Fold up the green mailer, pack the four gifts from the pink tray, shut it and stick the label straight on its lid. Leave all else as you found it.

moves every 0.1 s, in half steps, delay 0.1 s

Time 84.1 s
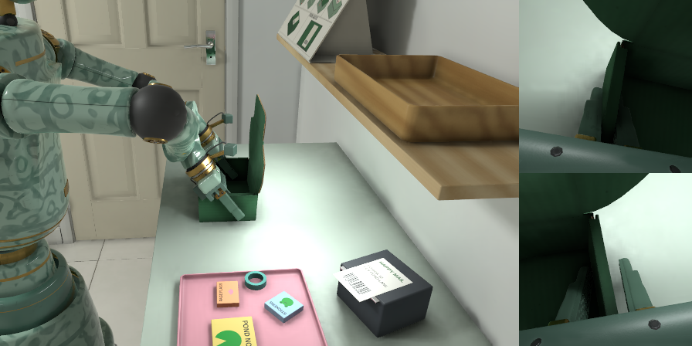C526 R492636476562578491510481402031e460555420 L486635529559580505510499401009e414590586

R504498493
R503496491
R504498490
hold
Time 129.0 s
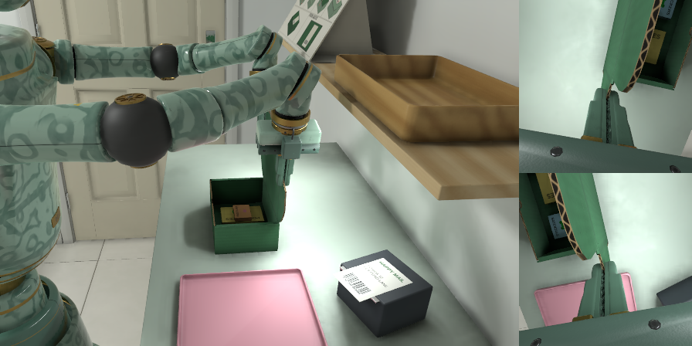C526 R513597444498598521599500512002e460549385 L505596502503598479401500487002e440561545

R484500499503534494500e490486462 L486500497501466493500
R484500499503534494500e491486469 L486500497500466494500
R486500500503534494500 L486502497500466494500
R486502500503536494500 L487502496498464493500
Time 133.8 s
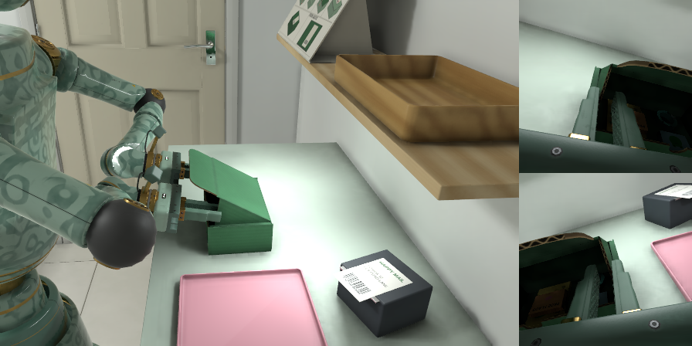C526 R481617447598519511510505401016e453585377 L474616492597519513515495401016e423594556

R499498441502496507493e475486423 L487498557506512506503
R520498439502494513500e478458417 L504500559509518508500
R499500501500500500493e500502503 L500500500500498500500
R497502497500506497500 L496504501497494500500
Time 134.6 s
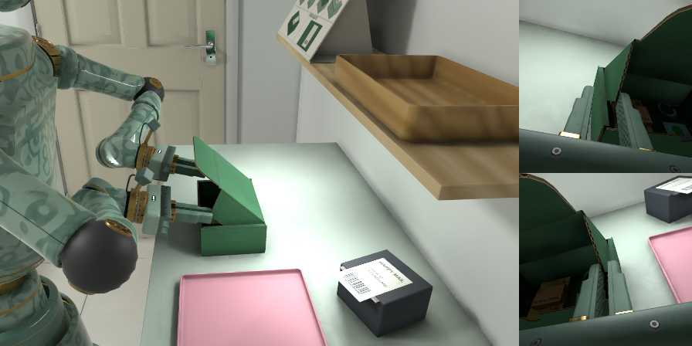C526 R478616443596523518517507402008e450585367 L470616495597522503504496400027e422588564

R503500494500504500510 L500500506
L500500500
R494500497 L497500492
R479500499e483530495 L481500490
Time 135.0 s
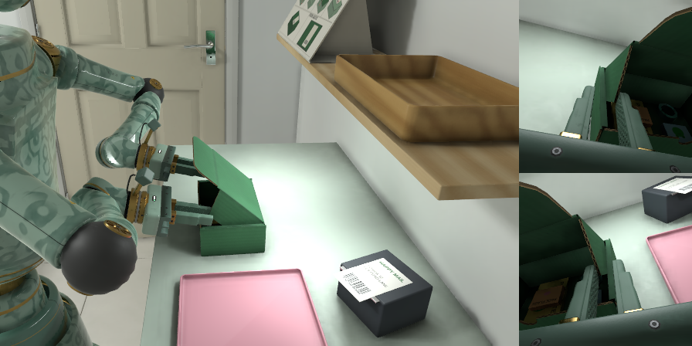C526 R478616442596523517516507402018e449586367 L470616495597522504505496400025e422588563

R472500489500500500495e471538481 L469500500
R481500465500500503500e468516455 L472500529501504501500
R502502449500498506496e477478438 L487502548504510504500
R526504447502494513500e485438435 L509506548510518510500
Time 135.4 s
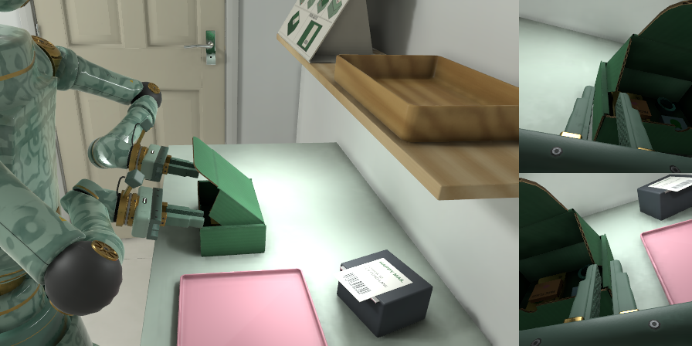C526 R474616438595525517515508401013e444591362 L465616496597523503504497400025e419590565

R545504454502492521500e491414438 L527512538514524514503e484406554
R559500468502492530500e494406449 L537512528514528517500e472422548
R561488478502490535500e491408458 L537506519516530518503e464438543
R545468477502490535500e478410456 L527496518516530518500e458448540
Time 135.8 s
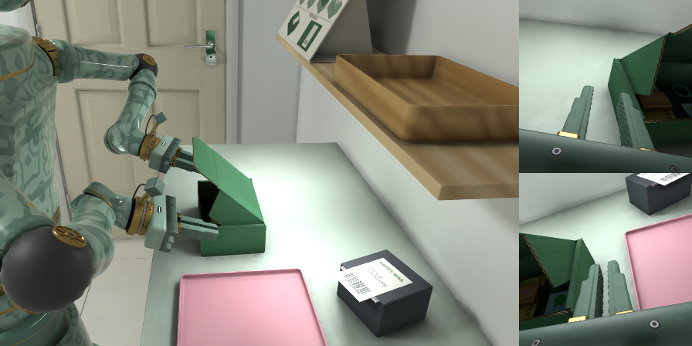C526 R483617429590538522519511402008e442574348 L470618505594532489487506401028e415572577

R528452477503488534492e468416458 L516486515516530518504e457448536
R517442483503488534500 L509484511516530518500e461452529
R514434491502490535500 L506486508514528520505e468454522
R511424505502488535500 L504488507514528520500e475458514
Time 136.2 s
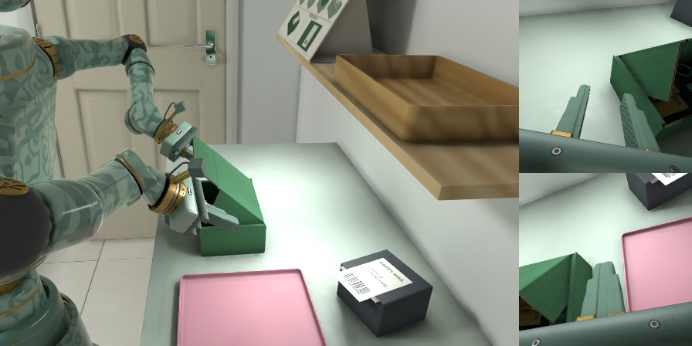C526 R491608424575559530524518405000e436556340 L474616508585546474464514408035e405560585

R506418517503488534500 L501488504514530517506e482464507
R503412523503490534500 L501490499514530517500e496462499
R500414531502490533500 L500492494516530518508e508458491
R501428542502490530500 L503494491516532518500e520452483
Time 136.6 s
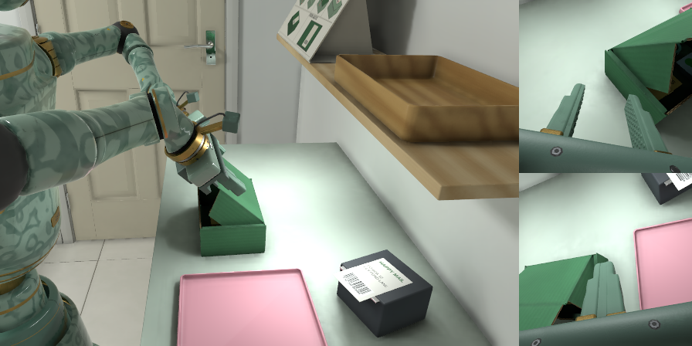C526 R493589427555575537526526407000e435540341 L475614509570560462442517420046e402552587

R498448557502492524500 L504498490516532518510e528446474
R493472574500494517500e539470560 L505498489517530517500e534444468
R489492589500496511500e545484569 L503498486517528517510e538452467
R489504598502498510500e544482579 L507500484516528518500e535478470
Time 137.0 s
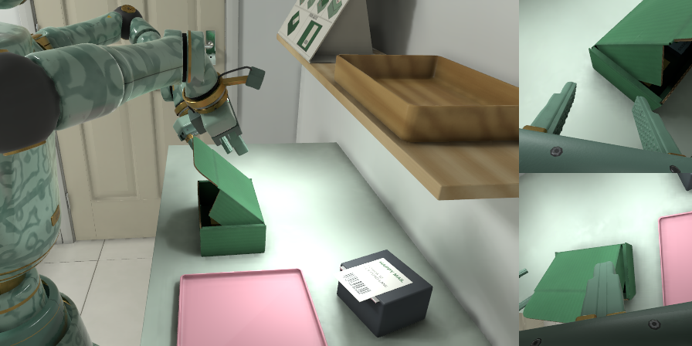C526 R493577439538583540526532409000e441530352 L476613507551573455423516438064e407540582

R487504602502498507500 L508500483516530518510e532506478
R486504603501498504500 L503502480516530518500e536520477
R487506599501498504500 L504506479514530517508e541516470
R490506585501498504500 L507512479514530517500e543510464
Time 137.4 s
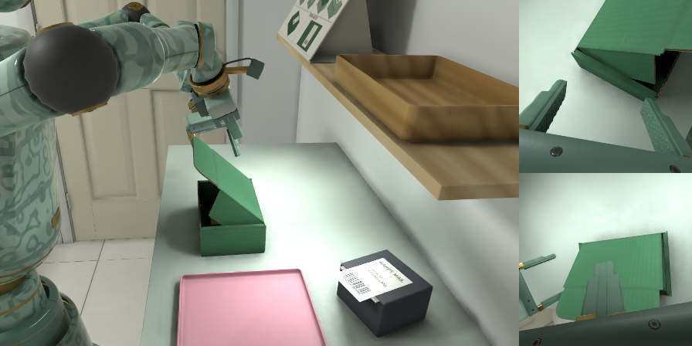C526 R490578462532585541526533409000e450526371 L478613503531584456410511458084e415540576

R492504565501498504500 L507522479514528517500
R496502533 L508532477512524514500
L505536480509516511500
L501528487506508506500
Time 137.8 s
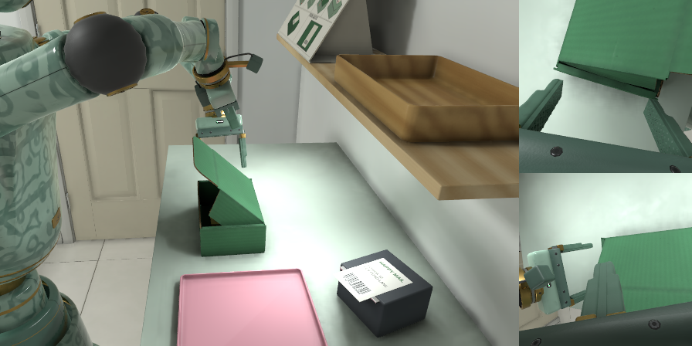C526 R489579476529586541526534410000e453525384 L480618499511591460402502480092e425543568

L500516497
L499512501
L499510501
hold
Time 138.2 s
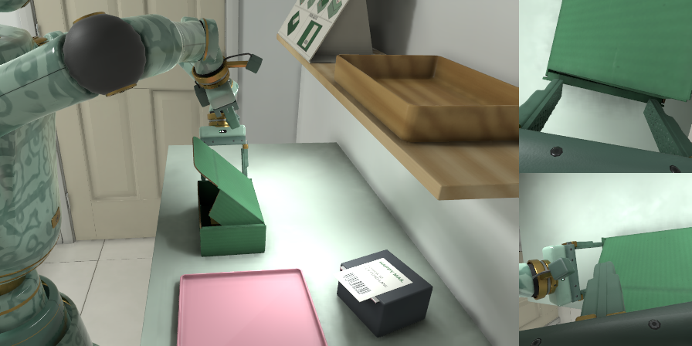C526 R488579476529586542526535410000e453525384 L481622497507592461401500483092e428545565

hold
hold
R475510500 L500512503
R450522499 L500516503
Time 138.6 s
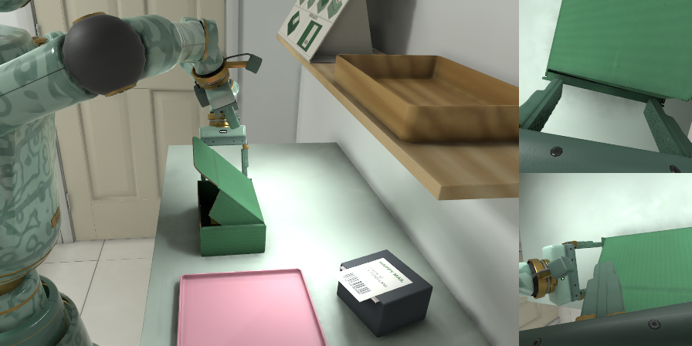C526 R488579476529586542526535410000e453525384 L481622497506592461401499483092e428546565

R439534497 L500520503
R435544495500498503500 L500522503
R438554495499498510500 L500524503
R442562494499500518500
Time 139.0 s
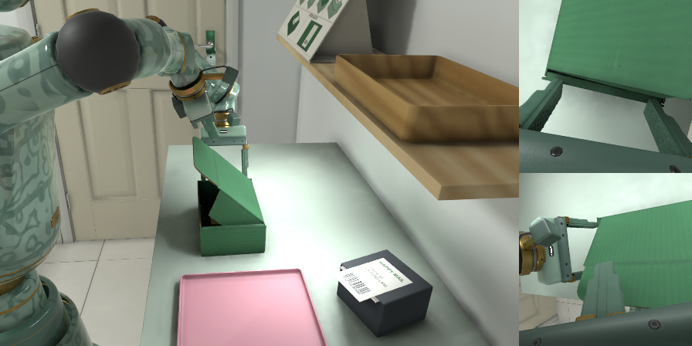C526 R475586475529586542526535410000e452524382 L481622497505591460401499483092e428546565

R449566495497500523500
R453572494496500524500
R460576495496500524500
R467578496497500523500
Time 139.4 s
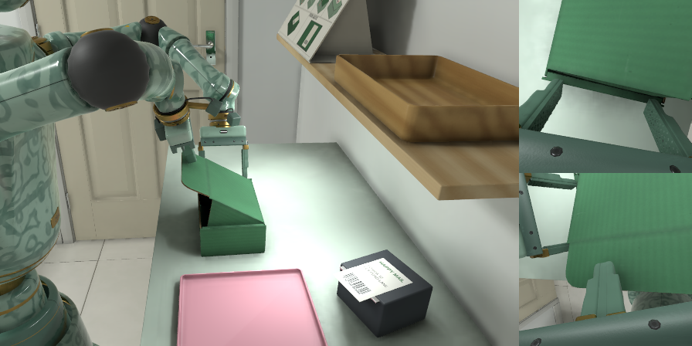C526 R463601474515590540521537409000e455530383 L481622497505591460401499483092e428547565

R477578497497500520500
R484576499497500517500
R489566500
R492556500
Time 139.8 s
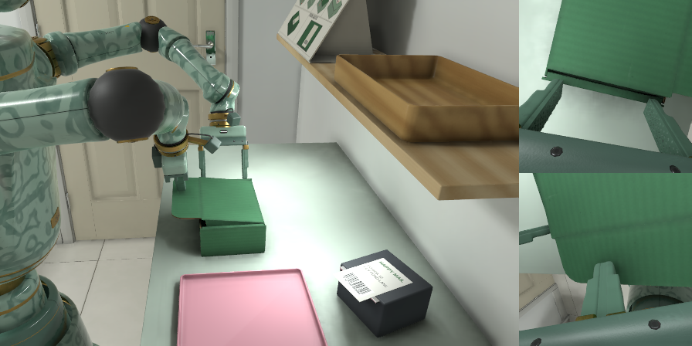C526 R458618473501592538515538409000e459542385 L481622497505591460401499483092e428547565

R494550500
R493554499e506528508
R499552499e504528510
R503542500
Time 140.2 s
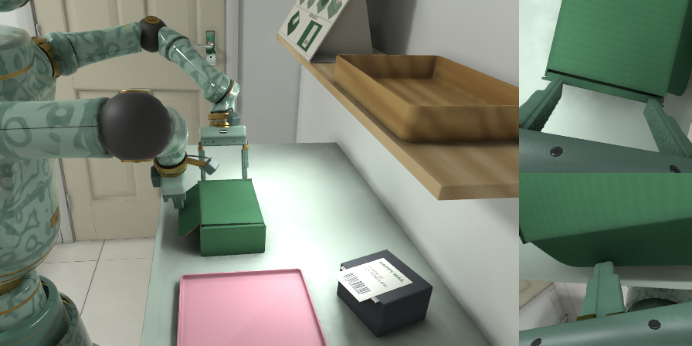C526 R456629473501592538515538409000e460549386 L481622497505591460401499484092e428547565

R511516500499500501500
R523484503
R528462502500500500500
R527456504
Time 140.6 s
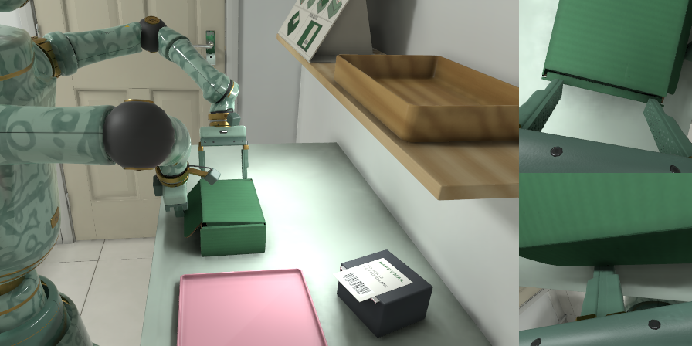C526 R457633473499593538515537408000e460551387 L481622497506591460401499483092e428547565

R527454504
R524458504
R525462502
R525468502
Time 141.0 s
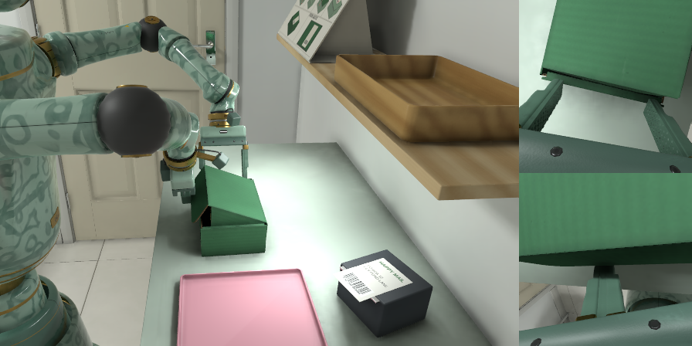C526 R461624474499593538515537408000e460546386 L481622497506591460401499483092e428547565

R533482504
R535494504
R525498502
hold
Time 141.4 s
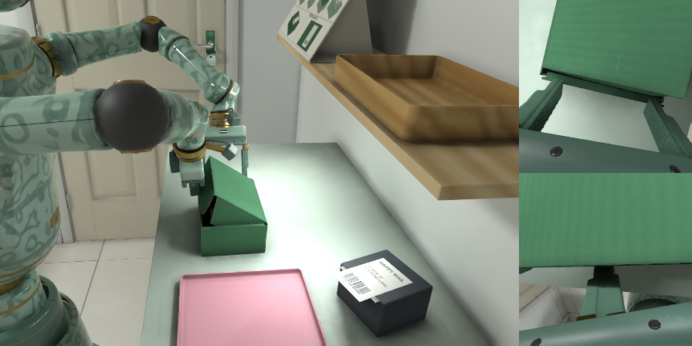C526 R466620474499593538515538408000e460545386 L481622497506591460401499483092e428547565

hold
hold
R507496501
R510496504
R509504503
